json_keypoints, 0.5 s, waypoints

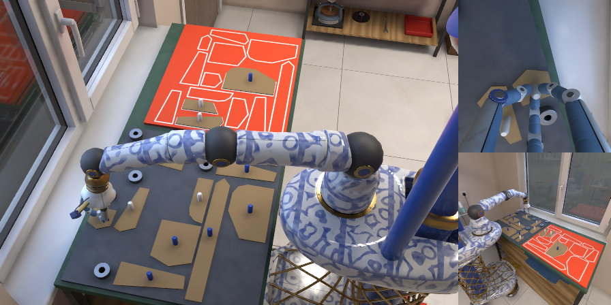R 739 139 39, 17 2 -99, 65 -75 9, 12, tips 0 -13 147, 14 8 147, -12 7 147. Base. Camera 220 767 1233, 13 -61 -78, -98 -21 0
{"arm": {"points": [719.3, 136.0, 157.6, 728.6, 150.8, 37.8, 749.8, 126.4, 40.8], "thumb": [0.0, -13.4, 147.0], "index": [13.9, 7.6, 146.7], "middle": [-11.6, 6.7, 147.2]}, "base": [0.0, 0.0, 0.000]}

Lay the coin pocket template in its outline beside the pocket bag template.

{"arm": {"points": [718.9, 134.7, 177.9, 732.2, 145.0, 58.7, 745.4, 130.0, 60.6], "thumb": [0.0, 2.1, 138.3], "index": [-5.8, -3.7, 134.2], "middle": [8.1, -4.7, 133.3]}, "base": [-0.1, -0.1, 0.000]}
